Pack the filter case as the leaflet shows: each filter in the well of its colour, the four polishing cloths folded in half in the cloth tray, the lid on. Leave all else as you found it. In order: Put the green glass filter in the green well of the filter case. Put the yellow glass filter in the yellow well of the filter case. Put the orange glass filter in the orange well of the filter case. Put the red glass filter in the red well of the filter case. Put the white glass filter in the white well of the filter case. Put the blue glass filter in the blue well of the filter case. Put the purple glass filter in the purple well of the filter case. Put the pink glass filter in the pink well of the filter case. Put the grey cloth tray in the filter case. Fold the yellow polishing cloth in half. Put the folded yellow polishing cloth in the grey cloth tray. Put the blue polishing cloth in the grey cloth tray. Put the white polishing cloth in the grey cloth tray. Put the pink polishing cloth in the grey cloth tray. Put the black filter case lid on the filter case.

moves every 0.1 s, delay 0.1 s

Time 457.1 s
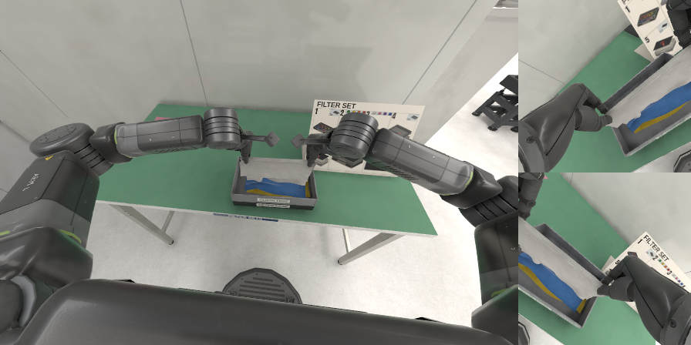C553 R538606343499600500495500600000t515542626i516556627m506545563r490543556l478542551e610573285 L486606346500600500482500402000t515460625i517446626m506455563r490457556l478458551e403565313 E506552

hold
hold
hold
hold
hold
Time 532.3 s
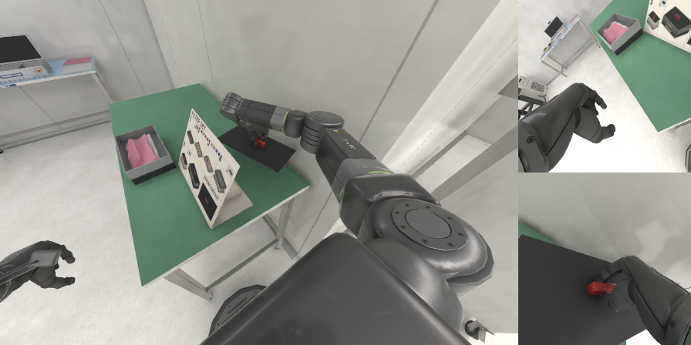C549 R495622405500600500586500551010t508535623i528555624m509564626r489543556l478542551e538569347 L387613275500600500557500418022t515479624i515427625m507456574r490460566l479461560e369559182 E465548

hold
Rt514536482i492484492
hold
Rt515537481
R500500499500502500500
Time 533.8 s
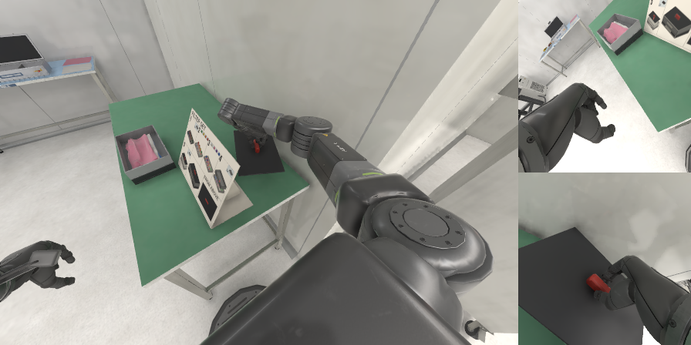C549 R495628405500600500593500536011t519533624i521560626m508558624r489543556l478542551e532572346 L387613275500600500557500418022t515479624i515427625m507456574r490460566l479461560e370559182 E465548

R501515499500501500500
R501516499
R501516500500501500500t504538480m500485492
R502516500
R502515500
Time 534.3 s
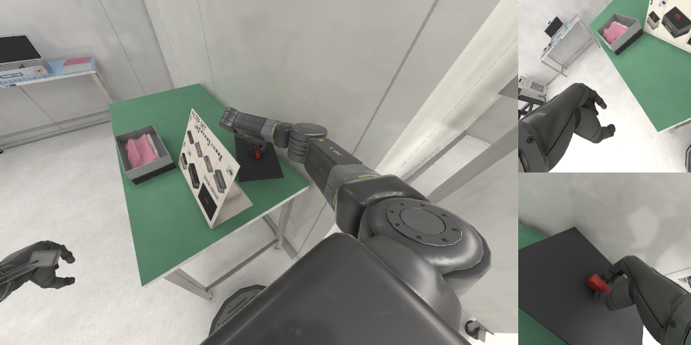C549 R495636404500600500594500534011t518533624i520560626m505558624r489543556l478542551e530576344 L387613275500600500557500418022t515479624i515427625m507456574r490460566l479461560e369559182 E465548

R501512499500501500500
R500507499t503538480i499478491
hold
hold
hold
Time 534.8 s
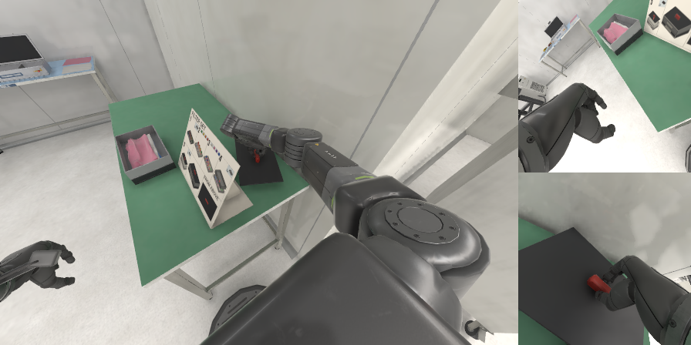C549 R495643405500600500594500533011t517533624i518560625m507558625r489543556l478542551e527579343 L387613275500600500557500418022t515479624i515427625m507456574r490460566l479461560e370559182 E465548

Rt503538481
hold
R502498500
Rt502538480
hold
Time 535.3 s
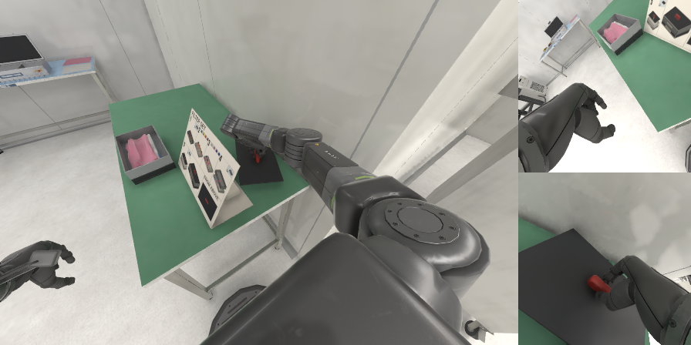C549 R495643405500600500594500533011t516533624i517560625m506558624r489543556l478542551e527579343 L387613275500600500557500418022t515479624i515427625m507456574r490460566l479461560e369559182 E465548

hold
R501499499500499500500t501535483i503480492m499486493
R501500499500497500500t499529487i504483493m499489494
R501501498500495500500t498525490i502486495m499491496
R501502498500494500500t498522491i499489496m499491495
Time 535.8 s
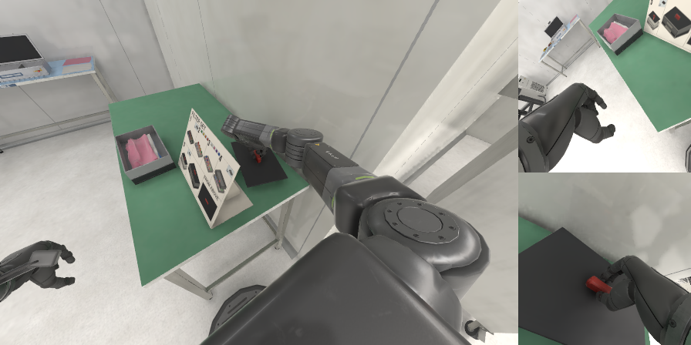C549 R495643405500600500594500535012t513533624i524559625m507561625r489543556l478542551e528579343 L387613275500600500557500418022t515479624i515427625m507456574r490460566l479461560e370559182 E465548

R501503499500494500500t503520493i499493498m499489495
R501503499500494500500t507518494i499495498m499489495e505499501
R501502499500495500500t507516495i499495498m498488495
R501502499500495500500t506516495m498489495
R501503499500494500500t504515496m499490496
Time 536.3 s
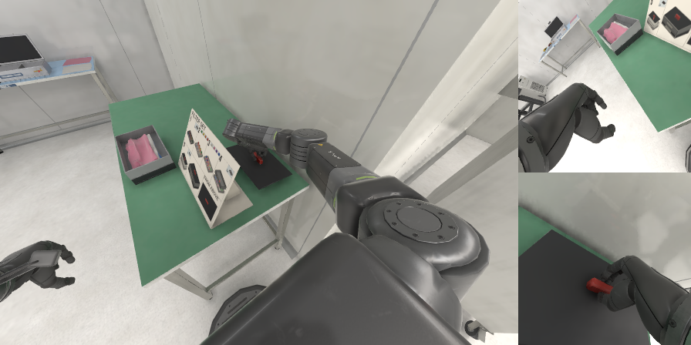C549 R495646405500600500590500544013t513533624i524560626m506561625r489543556l478542551e531580343 L387613275500600500557500418022t515479624i515427625m507456574r490460566l479461560e369559182 E465548

R501503499500494500500m500492497
R501502499500494500500m500494497
R501502499500495500500
R502503500500496500500m499493497
R502504500t502515495
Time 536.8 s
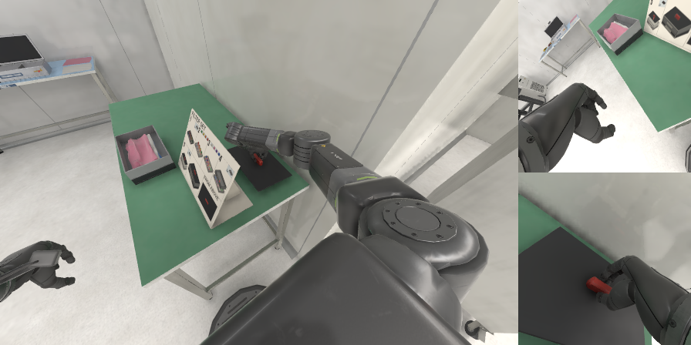C549 R495648404501600500585499552013t514532624i524560626m507561625r489543556l478542551e534581343 L387613275500600500557500418022t515479624i515427625m507456574r490460566l479461560e369559182 E465548

R502505500
R502505499500499501500
R502505499
R502504500500498500500
R501504500
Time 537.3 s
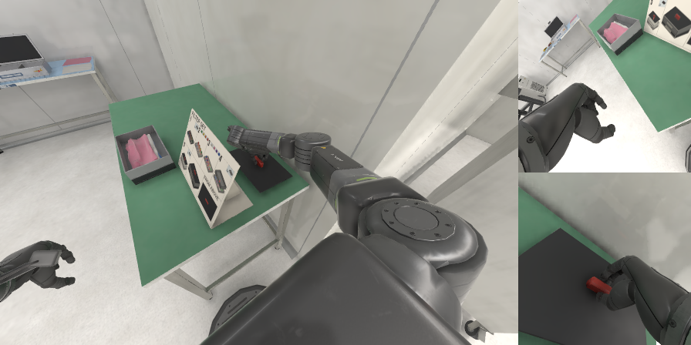C549 R496652405500600500584500554013t514532624i524560626m506561625r489543556l478542551e535582343 L387613275500600500557500418022t515479624i515427625m507456574r490460566l479461560e369559182 E465548

R501504500500499500500
hold
hold
hold
R501494499t503516495m500494497
R501490499
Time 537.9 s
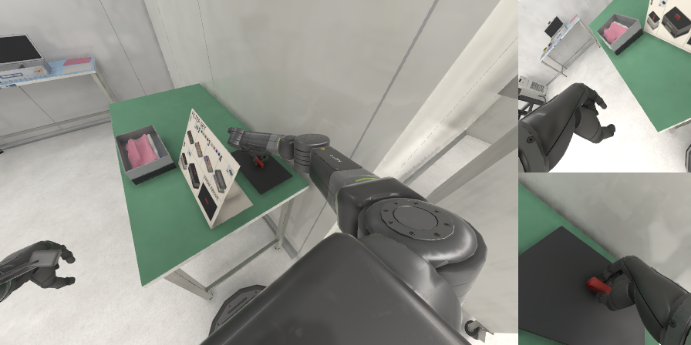C549 R496654405500600500583500555013t514532624i524560625m506560625r489543556l478542551e534583342 L387613275500600500557500418022t515479624i515427625m507456574r490460566l479461560e369559182 E465548

R501485500500500501500
R501484500
R500482499
R500482499
R500482499
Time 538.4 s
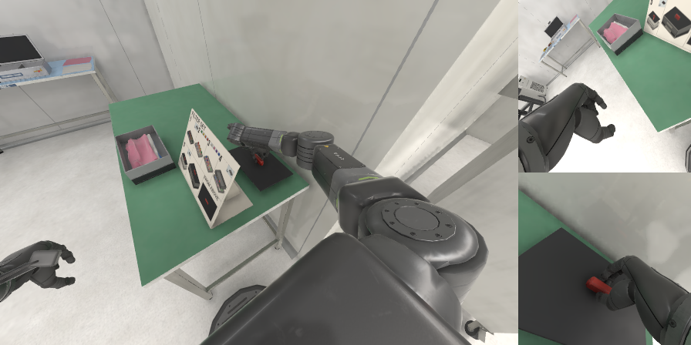C549 R496648405500600500583500555013t515532624i524560626m506560625r489543556l478542551e536581343 L387613275500600500557500418022t515479624i515427625m507456574r490460566l479461560e369559182 E465548

R500483500e503491503
R500485500e502491503
R501487500
R501492499
R500495499t504516495
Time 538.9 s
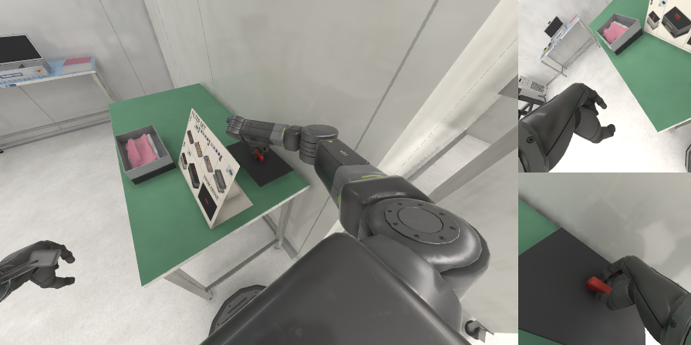C549 R496641405500600500583500555013t515532624i524560626m506560625r489543556l478542551e538577345 L387613275500600500557500418022t515479624i515427625m507456574r490460566l479461560e369559182 E465548

R500497499
hold
hold
hold
hold
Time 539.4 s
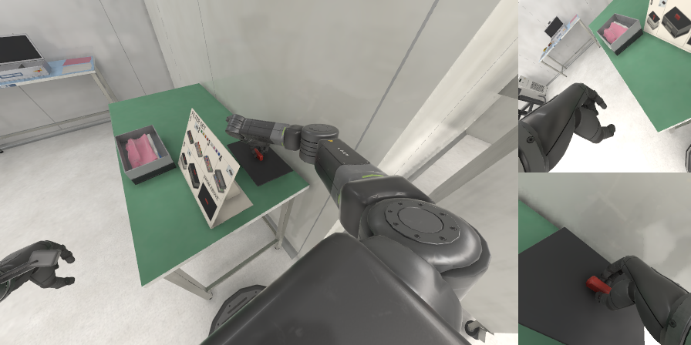C549 R496640405500600500583501555013t516532624i524560626m506560625r489543556l478542551e538577345 L387613275500600500557500418022t515479624i515427625m507456574r490460566l479461560e369559182 E465548

hold
hold
hold
hold
R500494499
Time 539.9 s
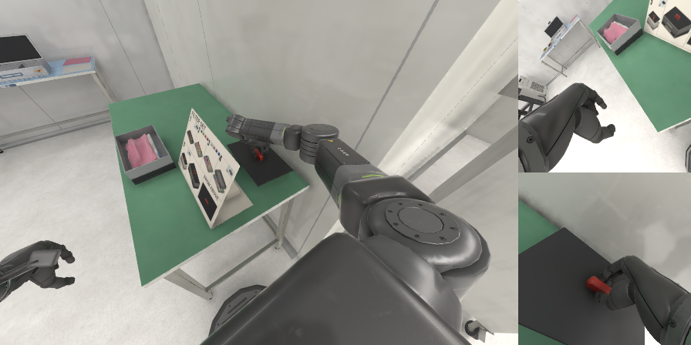C549 R496640405500600500583501555013t516532624i524560626m506560625r489543556l478542551e538577345 L387613275500600500557500418022t515479624i515427625m507456574r490460566l479461560e369559182 E465548

R500490499
R499483500
R499478500
R498471500
R498465499
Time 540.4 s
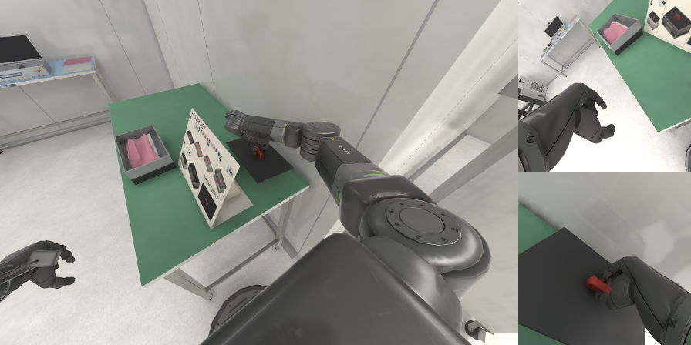C549 R496635405499600500583501555013t516532624i524560626m506560625r489543556l478542551e539575345 L387613275500600500557500418022t515479624i515427625m507456574r490460566l479461560e369559182 E465548

R498460499
R498459499
R498459500e499479504
R497459500501499500500
R497458500
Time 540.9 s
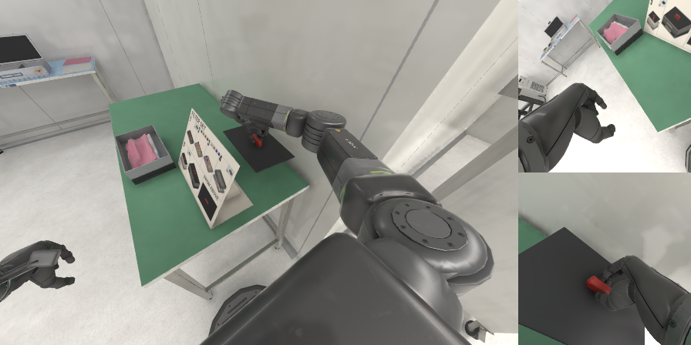C549 R494618405499600500583501555013t516532624i524560626m506560625r489543556l478542551e539567347 L387613275500600500557500418022t515479624i515427625m507456574r490460566l479461560e369559182 E465548

R496459499
R494459500
R493460499500499500500
R492459500500497500500
R491460499500495500500t501516495m499495498
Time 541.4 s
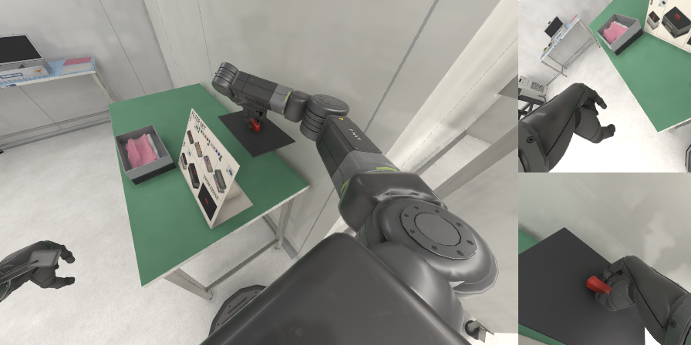C549 R492598406499600501583500556013t516532624i524560626m506560625r489543556l478542551e537559348 L387613275500600500557500418022t515479624i515427625m507456574r490460566l479461560e369559182 E465548

R488461498500494500500
R486463497500493500500e489479499
R483467494500492500500e488480498
R481473491500491500500e490480498
R482481490500490500500e494484498
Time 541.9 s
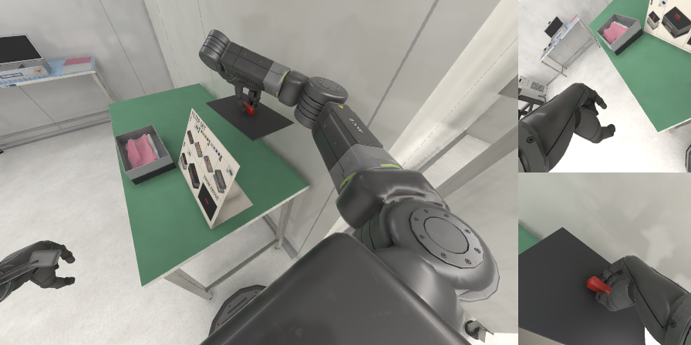C549 R485580405499600500576500565013t515532624i524560626m506560625r489543556l478542551e532549348 L387613275500600500557500418022t515479624i515427625m507456574r490460566l479461560e369559182 E465548

R485487490501488500500e501489499
R487492490500487500500e501495500
R487493490500486500500e502497500
R486496490500486500500e501499500
R485495488500486500500
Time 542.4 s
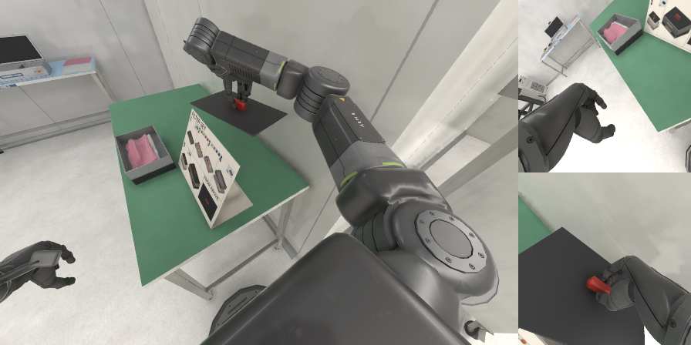C549 R477575400500600500561500579013t515532624i524560626m506560625r489543556l478542551e532545347 L387613275500600500557500418022t515479624i515427625m507456574r490460566l479461560e369559182 E465548

R485496487500487500500
R484497486500487501500
R484498486500487501500
R485498485500487500500
R485498484500486500500
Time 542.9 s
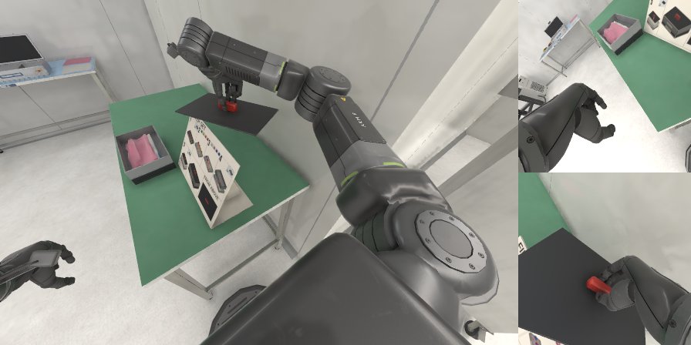C549 R469574394500600501541500591013t515532624i524560626m506560625r489543556l478542551e532545348 L387613275500600500557500418022t515479624i515427625m507456574r490460566l479461560e370559182 E465548

R486498482500486500500
R487498481500486500500
R488498481500487500500
R488499480499487501500e503498500
R489499479499487500500
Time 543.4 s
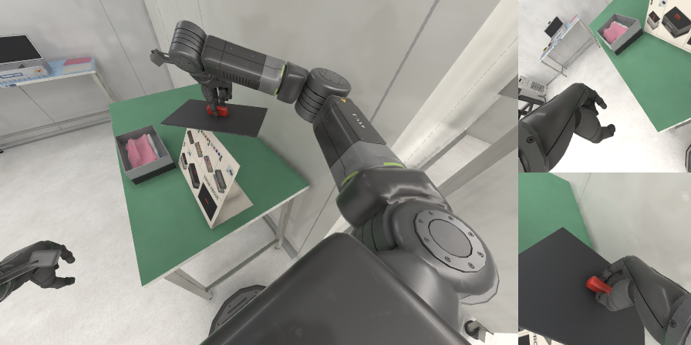C549 R461574386500600501518499598013t515532624i524560626m506560625r489543556l478542551e533546348 L387613275500600500557500418022t515479624i515427625m507456574r490460566l479461560e370559182 E465548

R490498478500486500500
R491498477500486500500
R491498477500487501500
R492499476500487500500
R492499474500486500500
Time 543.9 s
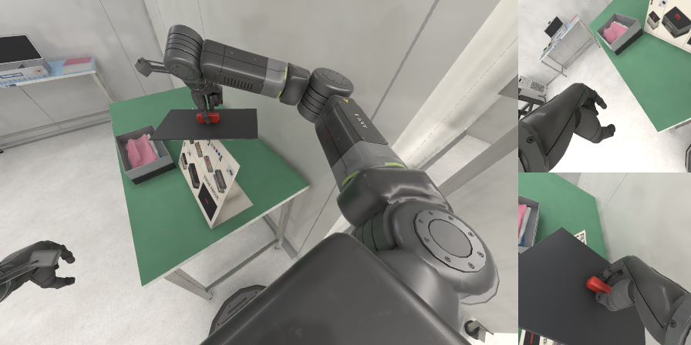C549 R456575375500600500495500600013t515532624i524560626m506560625r489543556l478542551e534546348 L387613275500600500557500418022t515479624i515427625m507456574r490460566l479461560e370559182 E465548

R493499473500486500500
R494498473500487500500
R495498472499487500500t503516495i498492498
R495498471499486500500
R495499471500486500500
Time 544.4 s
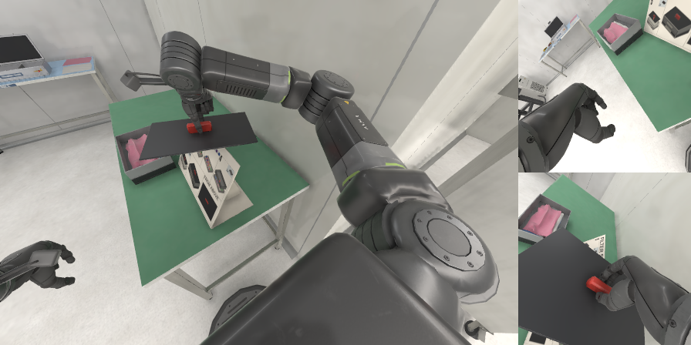C549 R451575362500600501472499596013t515532624i524560626m506560625r489543556l478542551e535547348 L387613275500600500557500418022t515479624i515427625m507456574r490460566l479461560e370559182 E465548

R494499472500487500500e499500500
R494499472500487501500e500499500
R495498472500487501500e500498500
R496499473499487500500
R496498476499489500500
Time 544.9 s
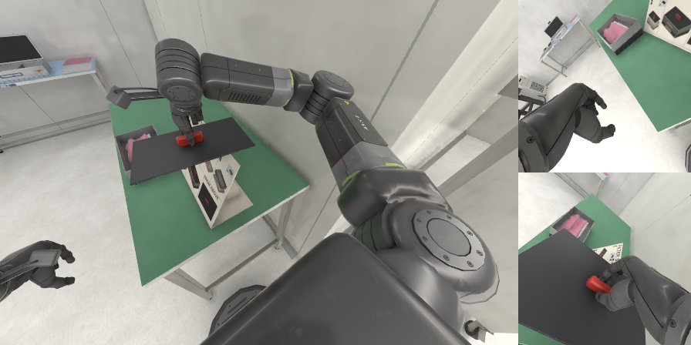C549 R448575350499600501452499588013t516532624i524561626m506560625r489543556l478542551e535547348 L387613275500600500557500418022t515479624i515427625m507456574r490460566l479461560e370559182 E465548

R497499481500491500500
R498498487500494500500
R500499491500496500500
R501498496
hold
